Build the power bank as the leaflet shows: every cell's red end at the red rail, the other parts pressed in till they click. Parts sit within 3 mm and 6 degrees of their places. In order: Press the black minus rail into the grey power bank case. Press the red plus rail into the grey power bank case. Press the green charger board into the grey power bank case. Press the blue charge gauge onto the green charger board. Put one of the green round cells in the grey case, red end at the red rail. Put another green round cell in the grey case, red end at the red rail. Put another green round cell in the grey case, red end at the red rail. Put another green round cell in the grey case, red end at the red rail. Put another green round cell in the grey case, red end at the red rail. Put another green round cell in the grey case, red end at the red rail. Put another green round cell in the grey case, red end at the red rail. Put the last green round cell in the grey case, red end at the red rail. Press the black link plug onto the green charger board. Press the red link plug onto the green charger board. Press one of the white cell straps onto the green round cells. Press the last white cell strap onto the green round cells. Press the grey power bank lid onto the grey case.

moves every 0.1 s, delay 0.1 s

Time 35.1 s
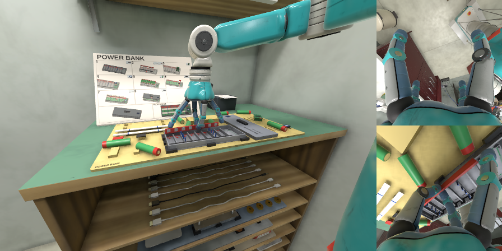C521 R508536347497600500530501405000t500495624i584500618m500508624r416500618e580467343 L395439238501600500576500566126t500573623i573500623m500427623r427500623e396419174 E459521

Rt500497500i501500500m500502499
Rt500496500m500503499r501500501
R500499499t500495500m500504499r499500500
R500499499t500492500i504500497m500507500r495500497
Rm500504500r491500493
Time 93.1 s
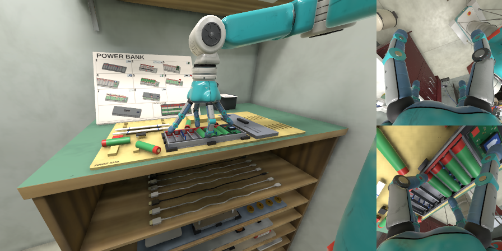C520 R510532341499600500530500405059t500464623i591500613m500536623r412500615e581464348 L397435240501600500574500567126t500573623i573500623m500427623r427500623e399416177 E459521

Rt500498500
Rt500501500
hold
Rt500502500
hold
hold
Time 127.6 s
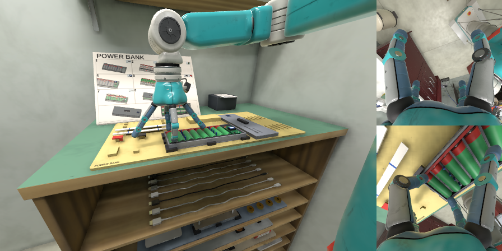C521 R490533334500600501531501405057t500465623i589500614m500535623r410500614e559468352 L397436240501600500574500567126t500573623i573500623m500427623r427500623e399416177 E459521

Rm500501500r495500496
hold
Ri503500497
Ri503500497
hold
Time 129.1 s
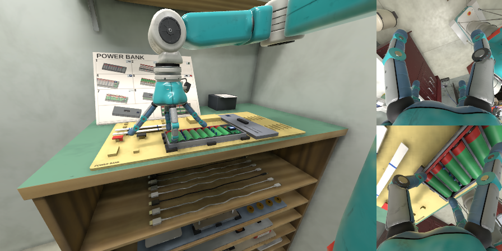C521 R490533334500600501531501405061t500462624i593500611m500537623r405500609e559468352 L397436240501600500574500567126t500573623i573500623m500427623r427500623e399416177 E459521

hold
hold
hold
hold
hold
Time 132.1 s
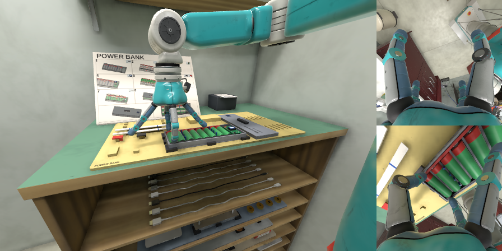C521 R490533334500600501531501405061t500462624i593500611m500537623r405500609e559468352 L397436240501600500574500567126t500573623i573500623m500427623r427500623e399416177 E459521

hold
hold
hold
hold
hold
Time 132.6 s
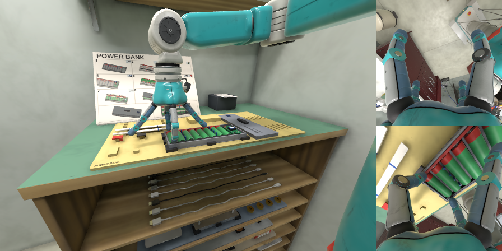C521 R490533334500600501531501405061t500462624i593500611m500537623r405500609e559468352 L397436240501600500574500567126t500573623i573500623m500427623r427500623e399416177 E459521

hold
hold
hold
hold
hold
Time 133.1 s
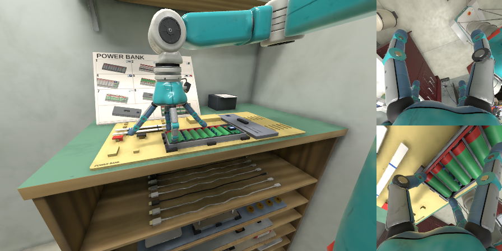C521 R490533334500600501531501405061t500462624i593500611m500537623r405500609e559468352 L397436240501600500574500567126t500573623i573500623m500427623r427500623e399416177 E459521

hold
hold
hold
hold
hold
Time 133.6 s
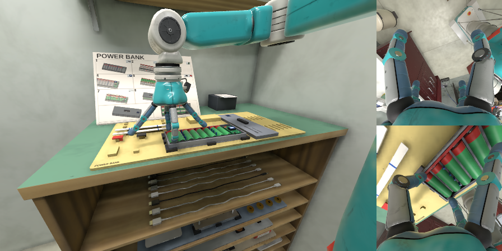C521 R490533334500600501531501405061t500462624i593500611m500537623r405500609e559468352 L397436240501600500574500567126t500573623i573500623m500427623r427500623e399416177 E459521

hold
hold
hold
hold
hold
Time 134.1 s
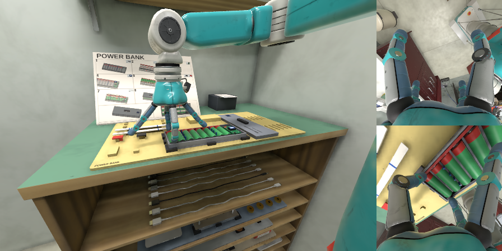C521 R490533334500600501531501405061t500462624i593500611m500537623r405500609e559468352 L397436240501600500574500567126t500573623i573500623m500427623r427500623e399416177 E459521

hold
hold
hold
hold
hold
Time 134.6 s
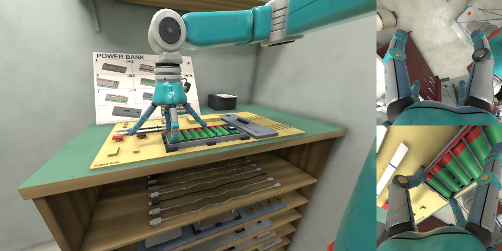C521 R490533334500600501531501405061t500462624i593500611m500537623r405500609e559468352 L397436240501600500574500567126t500573623i573500623m500427623r427500623e399416177 E459521

hold
hold
hold
hold
hold
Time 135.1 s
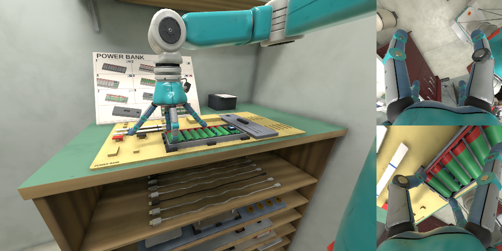C521 R490533334500600501531501405061t500462624i593500611m500537623r405500609e559468352 L397436240501600500574500567126t500573623i573500623m500427623r427500623e399416177 E459521

hold
hold
hold
hold
hold
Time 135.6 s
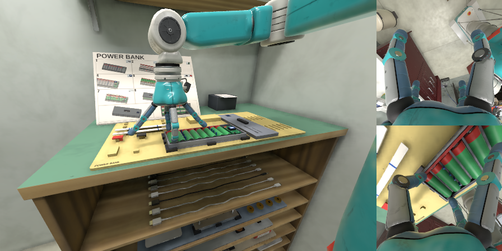C521 R490533334500600501531501405061t500462624i593500611m500537623r405500609e559468352 L397436240501600500574500567126t500573623i573500623m500427623r427500623e399416177 E459521

hold
hold
hold
hold
hold
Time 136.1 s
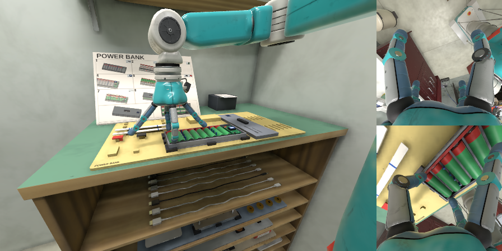C521 R490533334500600501531501405061t500462624i593500611m500537623r405500609e559468352 L397436240501600500574500567126t500573623i573500623m500427623r427500623e399416177 E459521

hold
hold
hold
hold
hold
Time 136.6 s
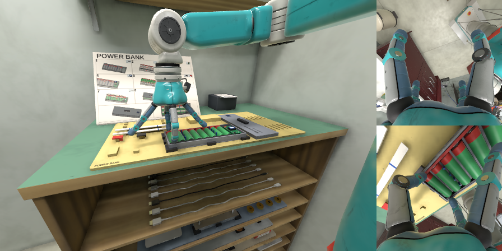C521 R490533334500600501531501405061t500462624i593500611m500537623r405500609e559468352 L397436240501600500574500567126t500573623i573500623m500427623r427500623e399416177 E459521

hold
hold
hold
hold
hold
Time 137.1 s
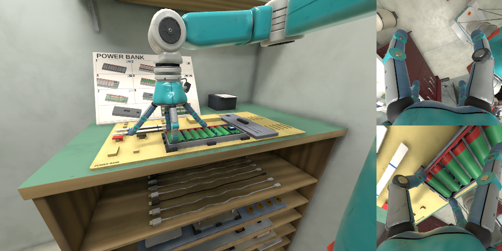C521 R490533334500600501531501405061t500462624i593500611m500537623r405500609e559468352 L397436240501600500574500567126t500573623i573500623m500427623r427500623e399416177 E459521

hold
hold
hold
hold
hold
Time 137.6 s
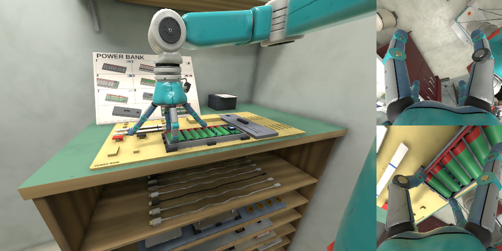C521 R490533334500600501531501405061t500462624i593500611m500537623r405500609e559468352 L397436240501600500574500567126t500573623i573500623m500427623r427500623e399416177 E459521

hold
hold
hold
hold
hold
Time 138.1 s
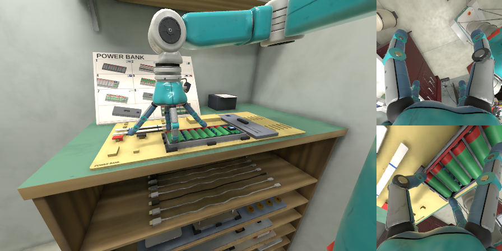C521 R490533334500600501531501405061t500462624i593500611m500537623r405500609e559468352 L397436240501600500574500567126t500573623i573500623m500427623r427500623e399416177 E459521

hold
hold
hold
hold
hold
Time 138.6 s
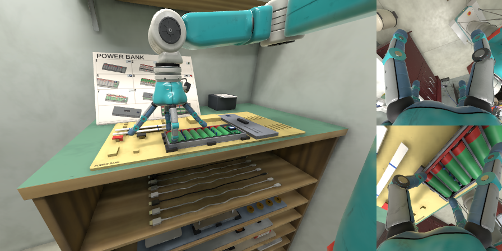C521 R490533334500600501531501405061t500462624i593500611m500537623r405500609e559468352 L397436240501600500574500567126t500573623i573500623m500427623r427500623e399416177 E459521

hold
hold
hold
hold
hold
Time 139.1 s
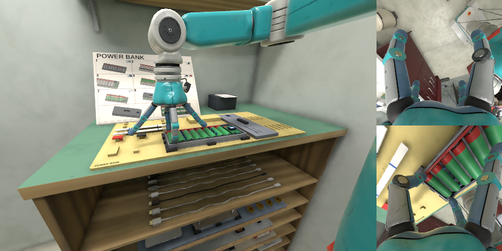C521 R490533334500600501531501405061t500462624i593500611m500537623r405500609e559468352 L397436240501600500574500567126t500573623i573500623m500427623r427500623e399416177 E459521

hold
hold
hold
hold
hold
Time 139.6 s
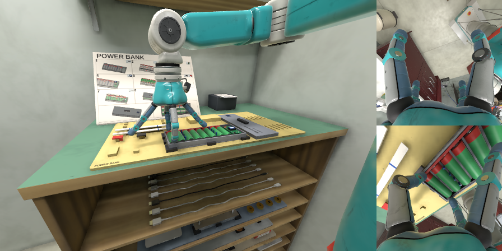C521 R490533334500600501531501405061t500462624i593500611m500537623r405500609e559468352 L397436240501600500574500567126t500573623i573500623m500427623r427500623e399416177 E459521

hold
hold
hold
hold
hold
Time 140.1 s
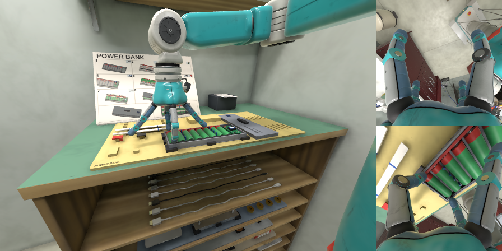C521 R490533334500600501531501405061t500462624i593500611m500537623r405500609e559468352 L397436240501600500574500567126t500573623i573500623m500427623r427500623e399416177 E459521

hold
hold
hold
hold
hold
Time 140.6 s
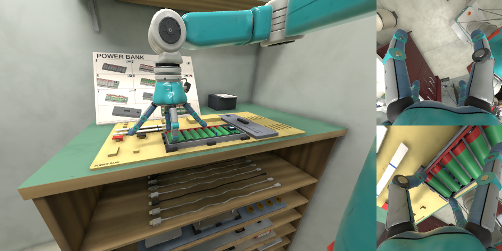C521 R490533334500600501531501405061t500462624i593500611m500537623r405500609e559468352 L397436240501600500574500567126t500573623i573500623m500427623r427500623e399416177 E459521

hold
hold
hold
hold
hold
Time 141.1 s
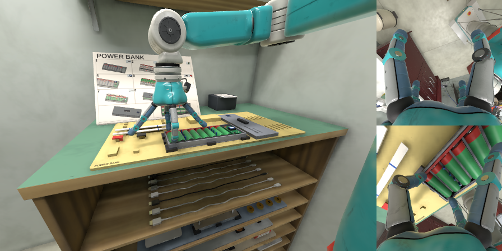C521 R490533334500600501531501405061t500462624i593500611m500537623r405500609e559468352 L397436240501600500574500567126t500573623i573500623m500427623r427500623e399416177 E459521

hold
hold
hold
hold
hold
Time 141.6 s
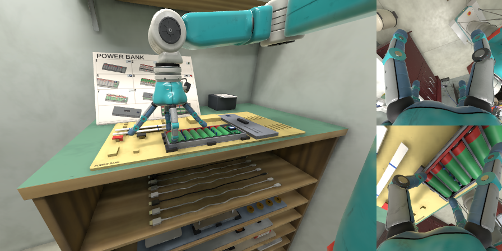C521 R490533334500600501531501405061t500462624i593500611m500537623r405500609e559468352 L397436240501600500574500567126t500573623i573500623m500427623r427500623e399416177 E459521

hold
hold
hold
hold
hold
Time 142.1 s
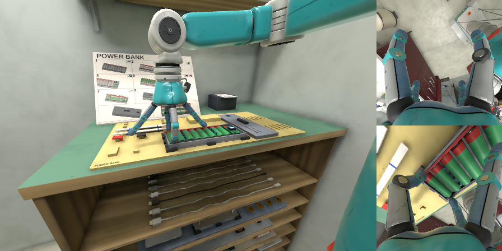C521 R490533334500600501531501405061t500462624i593500611m500537623r405500609e559468352 L397436240501600500574500567126t500573623i573500623m500427623r427500623e399416177 E459521

hold
hold
hold
hold
hold
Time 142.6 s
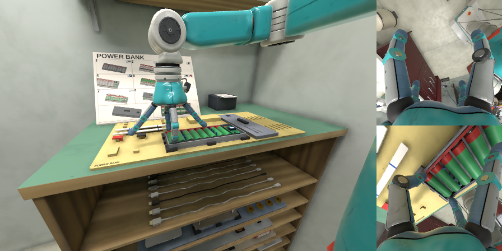C521 R490533334500600501531501405061t500462624i593500611m500537623r405500609e559468352 L397436240501600500574500567126t500573623i573500623m500427623r427500623e399416177 E459521

hold
hold
hold
hold
hold
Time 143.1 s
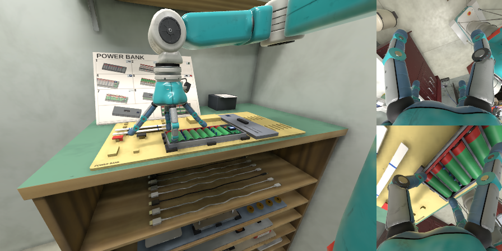C521 R490533334500600501531501405061t500462624i593500611m500537623r405500609e559468352 L397436240501600500574500567126t500573623i573500623m500427623r427500623e399416177 E459521

hold
hold
hold
hold
hold
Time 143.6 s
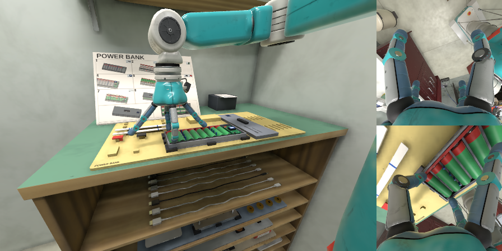C521 R490533334500600501531501405061t500462624i593500611m500537623r405500609e559468352 L397436240501600500574500567126t500573623i573500623m500427623r427500623e399416177 E459521

hold
hold
hold
hold
hold
